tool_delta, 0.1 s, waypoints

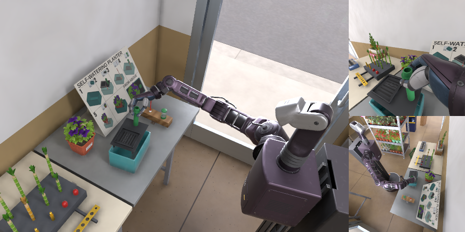R -73 855 877, -24 65 -72, -97 -18 16, 10, tips 12 28 104, 17 49 105, 3 51 104, -11 49 101, -23 48 92. Base. Camera 1084, 8 69 72, 99 -11 0

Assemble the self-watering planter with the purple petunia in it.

R496499502499500501490t499511496i500494498m500499499r501496499l500500500 B500500500
